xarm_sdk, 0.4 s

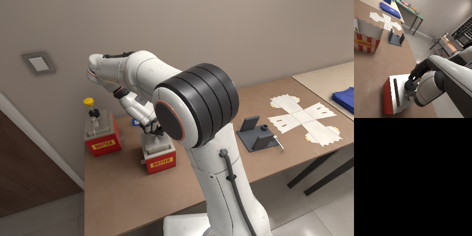R 489 218 1009, 1 -1 -100, -41 -91 1, 36, tips 20 37 176, 34 95 179, 8 93 178, -14 58 81, -31 59 73. Base. Head -4 47. Camera 22 153 1564, 68 -5 -73, -7 -100 0
arm.set_servo_cartesian([488.6, 218.1, 1009.3, 179.7, -0.8, -24.4])
arm.set_gripper_position(221)
arm.move_thumb(20.4, 37.2, 176.1)
arm.move_index(33.5, 94.8, 178.6)
arm.move_middle(8.5, 93.2, 177.8)
arm.move_ring(-14.3, 58.3, 80.9)
arm.move_little(-30.7, 58.5, 73.1)
base.move(0.0, 0.0, 0.0)
head.move(-4.1, 47.0)

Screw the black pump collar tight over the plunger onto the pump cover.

arm.set_servo_cartesian([488.7, 218.5, 1009.5, 180.1, -0.2, -27.2])
arm.set_gripper_position(237)
arm.move_thumb(20.6, 35.7, 176.2)
arm.move_index(33.5, 95.8, 178.6)
arm.move_middle(8.5, 93.7, 178.3)
arm.move_ring(-14.2, 58.0, 81.2)
arm.move_little(-30.9, 58.8, 73.9)
base.move(-0.1, -0.3, 0.0)
